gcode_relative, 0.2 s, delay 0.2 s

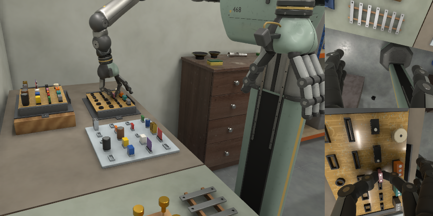R 411 -470 43, -16 2 -99, -98 14 16, 0, tips 0 -7 142, 23 77 145, 0 9 146, -23 78 145. L 399 313 272, 0 1 -100, 0 -100 -1, 126, tips 0 76 145, 23 -74 147, 0 -74 147, -23 -74 147. Base. Camera 860 598 433, -52 -77 -37, -84 55 3

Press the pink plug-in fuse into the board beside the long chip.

T1 G91 G1 X-1.4 Y0.5 Z0.5
T2 G91 G1 X-0.7 Y0.3 Z0.2
